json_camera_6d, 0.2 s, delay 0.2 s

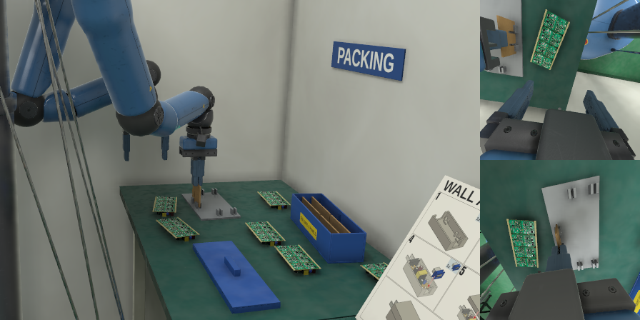R -118 57 1568, -5 97 23, 94 -3 33, 2. L -261 -13 1573, -5 97 24, -95 3 -31, 94. Base. Camera 511, 5 -97 -24
{"right": {"position": [-0.118, 0.057, 1.568], "rotation": [-0.327, -0.237, 0.915, 0.944, -0.029, 0.330], "gripper": 0.002}, "left": {"position": [-0.261, -0.013, 1.573], "rotation": [0.308, 0.241, -0.920, -0.950, 0.025, -0.311], "gripper": 0.094}, "base": [0.000, 0.000, 0.000]}

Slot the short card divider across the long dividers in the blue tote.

{"right": {"position": [-0.083, 0.002, 1.536], "rotation": [-0.160, -0.255, 0.954, 0.986, 0.006, 0.167], "gripper": 0.000}, "left": {"position": [-0.250, -0.008, 1.553], "rotation": [0.329, 0.240, -0.913, -0.943, 0.031, -0.331], "gripper": 0.094}, "base": [0.000, 0.000, 0.000]}
